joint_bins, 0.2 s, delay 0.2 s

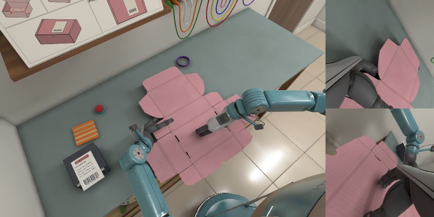R joints 41 33 -59 108 47 -57 -27, 445 -64 831, 28 -5 -96, 17 99 -1, 73, tips 15 3 124, 21 91 125, 4 91 125. L joints 30 12 -13 73 66 -59 68, 574 76 867, 6 -100 -7, -64 -9 76, 96, tips 15 13 123, 21 -105 124, 4 -107 125. Torso joints 320. Base. Camera 278 277 1547, 43 -29 -86, -58 -81 -2

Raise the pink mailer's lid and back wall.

127 127 127 126 128 130 127 195 128 128 128 128 128 128 128 128 128 128 128 128 127 128 128 128 255 128 128 128 128 128 128 128 128 128 128 128 128 128
